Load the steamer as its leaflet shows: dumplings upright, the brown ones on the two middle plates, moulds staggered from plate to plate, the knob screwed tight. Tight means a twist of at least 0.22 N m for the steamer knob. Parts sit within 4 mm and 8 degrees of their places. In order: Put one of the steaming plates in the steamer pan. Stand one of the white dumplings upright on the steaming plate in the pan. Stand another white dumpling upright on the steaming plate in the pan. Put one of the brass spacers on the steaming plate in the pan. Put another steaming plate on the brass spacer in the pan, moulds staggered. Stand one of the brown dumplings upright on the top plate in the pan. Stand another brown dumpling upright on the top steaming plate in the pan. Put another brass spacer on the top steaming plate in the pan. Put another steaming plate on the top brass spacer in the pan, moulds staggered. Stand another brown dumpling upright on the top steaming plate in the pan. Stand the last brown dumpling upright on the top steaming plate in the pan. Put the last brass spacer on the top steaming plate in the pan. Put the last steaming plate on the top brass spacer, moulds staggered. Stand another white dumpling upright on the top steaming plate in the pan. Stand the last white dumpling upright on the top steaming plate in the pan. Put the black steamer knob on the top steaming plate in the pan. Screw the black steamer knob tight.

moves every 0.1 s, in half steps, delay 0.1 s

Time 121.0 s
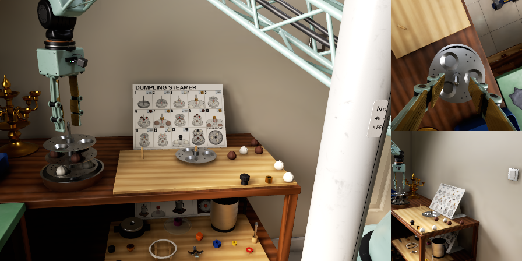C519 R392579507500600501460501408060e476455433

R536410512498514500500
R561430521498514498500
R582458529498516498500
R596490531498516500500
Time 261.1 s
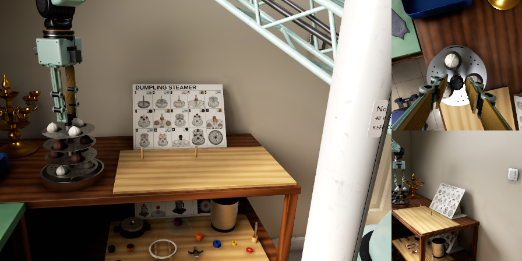C519 R392574507500600500507500600046e477454433

R500500500500420500500
R500500500500420500500
R500500500500420500500
R500500500500420500500
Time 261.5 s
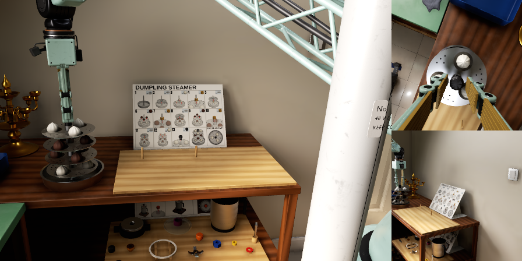C519 R392574507500600500447500585046e477453433

R500500500500422500500
R500500500500422500500
R500500500500420500500
R500500500500420498500
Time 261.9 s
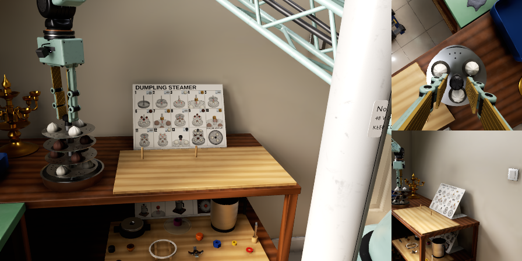C519 R392574507500600500411499545046e477453433

R500500500500420498500
R498500500500420500500
R500500500500420500500
R500500500500422500500
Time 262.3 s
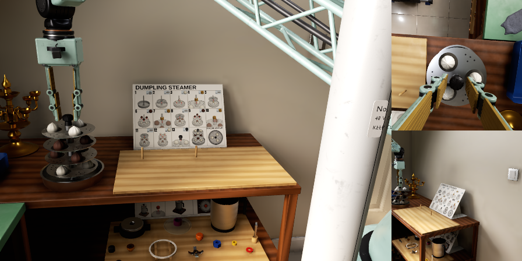C519 R392574507500600500401500484046e477454433

R500500500500422500500
R500500500500420500500
R500500500500420500500
R500500500500420500500
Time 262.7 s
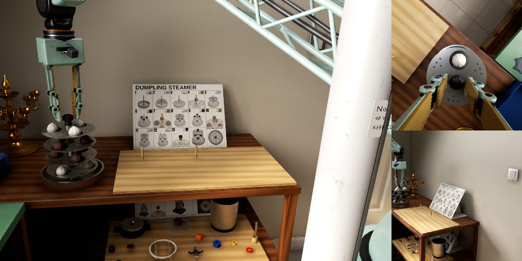C519 R392574507500600500435500424046e477454433

R500500500500420500500
R500500500500424500500
R500500500500442500500
R500500500500462500500
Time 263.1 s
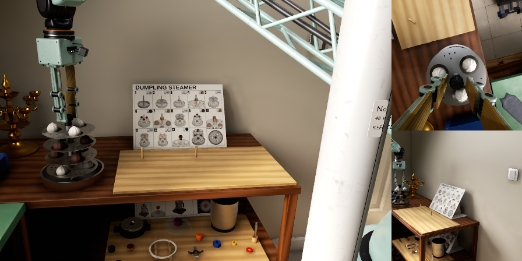C519 R392574507500600500483500401046e477454433

R500500500500480500500
hold
hold
R500500500500502500476
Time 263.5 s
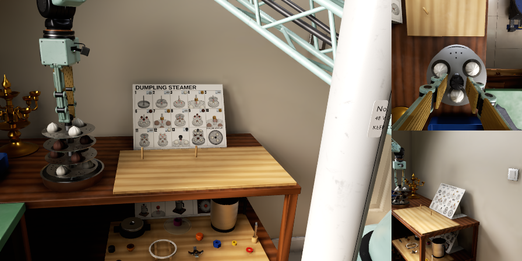C519 R392574507500600500502500400046e477454433

hold
hold
hold
hold
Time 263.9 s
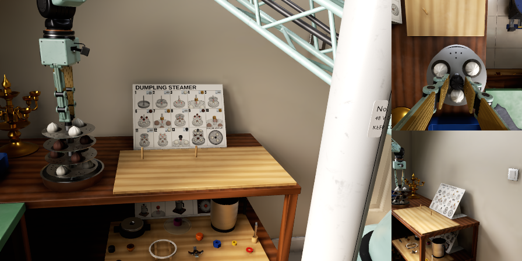C519 R392574507500600500501500400033e477454433

hold
hold
R500500500500510500500
R500502500500526500500
R500502500500546500500
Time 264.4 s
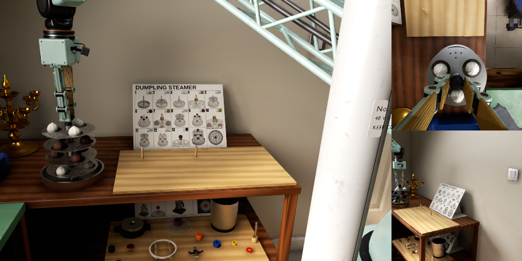C519 R392574507500600500498500400033e477454433

R500502500500566500500
R500502500500576500500
R500502500500578500500
R500502500500578500500
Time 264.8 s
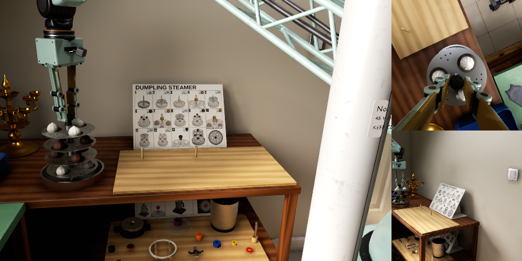C519 R392574507500600500446500416033e477454433

R500502500500580500500
R500502500500580500500
R500502500500580500500
R500502500500578500500
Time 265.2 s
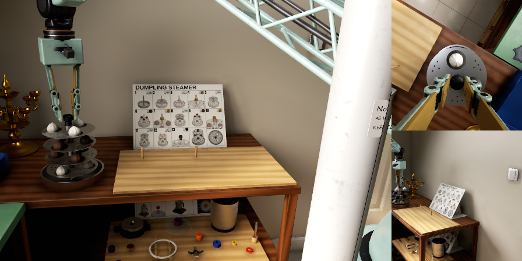C519 R392574507500600500410500456033e477454433

R500502500500578500500
R500502500500580500500
R498502500500580500500
R498502500500580500500
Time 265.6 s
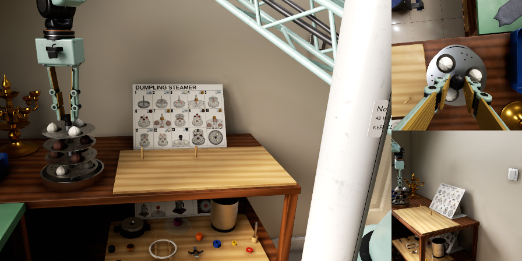C519 R392574507500600500401500516033e477454433

R498502500500580500500
R500500500500580500500
R498500500500568500500
R498500500500550500500
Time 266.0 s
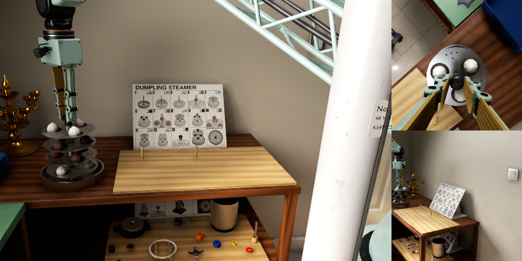C519 R392574507500600500428500570033e477454433

R500500500500532502500
hold
hold
R500500500500506500500
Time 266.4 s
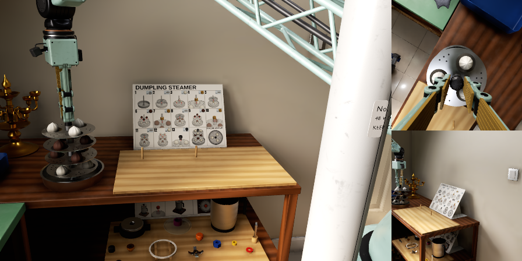C519 R392574507500600500447500585033e477453433

R500500500500518498500
R500500500500530498500
R500500500500524500500
R500500500500516502500
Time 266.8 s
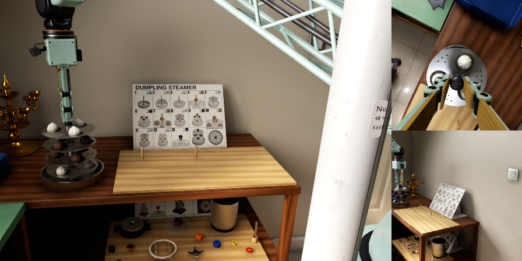C519 R392574507501600500457500590033e476454433

R500500500500522500500
R500500500500532500500
R500500500500524500500
hold
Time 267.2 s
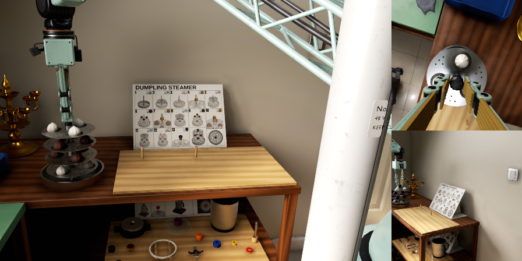C519 R392574507500600500472500596033e477454433

hold
R500500500500502500540
R500500500500502500540
R500500500500502500540
R500500500500502500540
R500500500500502500540
R500500500500502500540
R500500500500502500540
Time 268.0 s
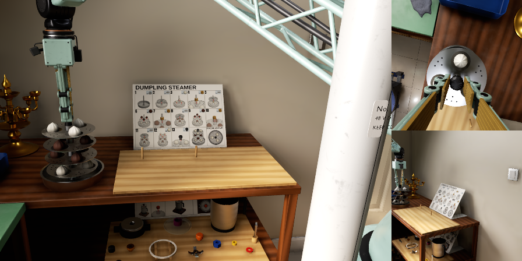C519 R392574507500600500475500597033e477454433

R500500500500502500540
R500500500500502500540
R500500500500500500536
hold
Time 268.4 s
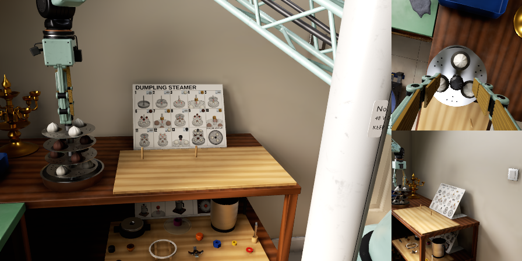C519 R392574507500600500476500597093e477454433

hold
R500496500
R500474500
R500448500
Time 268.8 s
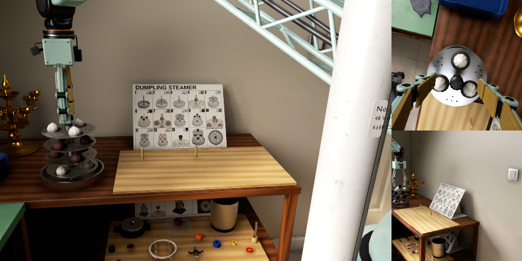C519 R392572507500600500476500597100e477453433

R501422496
R504410489
R506408479
R507412473
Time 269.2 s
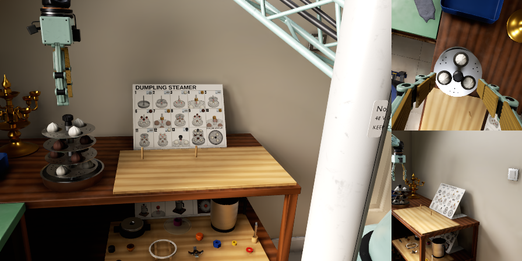C519 R393554505499600501476499597100e481444429

R509428469
R509444473
R505462481
R502478488
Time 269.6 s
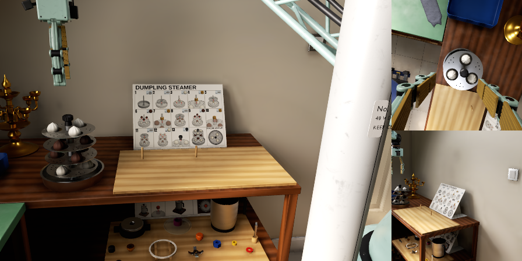C519 R394540499499600501476499597100e484436423

R501490494
hold
hold
hold
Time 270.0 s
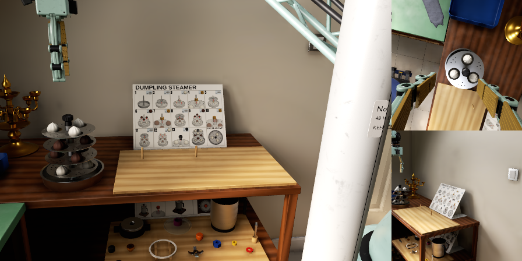C519 R394539498500600500476500597100e484435423

R500500500
hold
hold
hold
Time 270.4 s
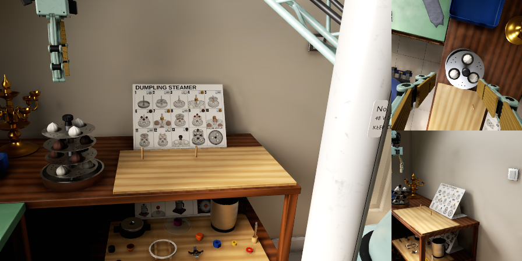C519 R394539498500600500476500597100e484436423

hold
hold
hold
hold
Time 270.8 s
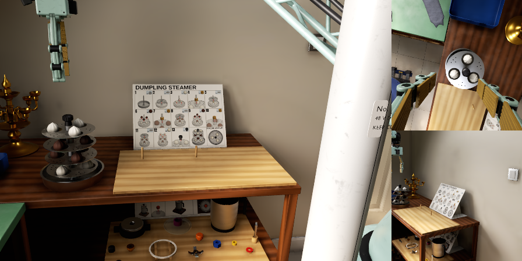C519 R394539498500600500476500597100e484436423

done
